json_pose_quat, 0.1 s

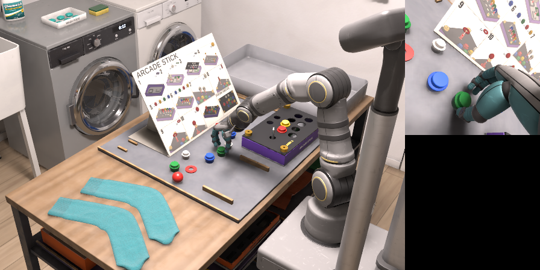R 494 -92 43, 0 0 -100, 97 -25 0, 37, tips 13 15 105, 18 64 105, 3 64 105. Base. Camera -305 1063 1023, 50 -66 -55, -79 -61 1
{"arm": {"position": [0.494, -0.092, 0.043], "rotation": [0.001, 0.792, 0.611, 0.000], "gripper": 0.037, "thumb": [0.013, 0.015, 0.105], "index": [0.018, 0.064, 0.105], "middle": [0.003, 0.064, 0.105]}, "base": [0.000, 0.000, 0.000]}

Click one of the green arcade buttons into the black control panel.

{"arm": {"position": [0.493, -0.091, 0.039], "middle": [0.004, 0.064, 0.105]}}
